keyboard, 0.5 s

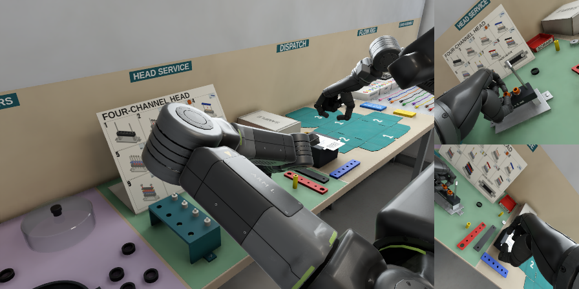R 327 338 860, 0 100 0, -77 0 64, 12, tips 17 28 107, 18 66 108, 6 43 74, -10 41 66, -22 39 59. L 79 460 735, -11 95 28, 62 28 -73, 3, tips 18 -34 106, 18 -58 108, 7 -45 62, -10 -43 56, -22 -42 51. Base. Camera 1390, -2 43 90, 100 4 0

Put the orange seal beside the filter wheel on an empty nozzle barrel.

R> x1 L> d1 f2 s3 k7 l6 x3 index 0 1 0
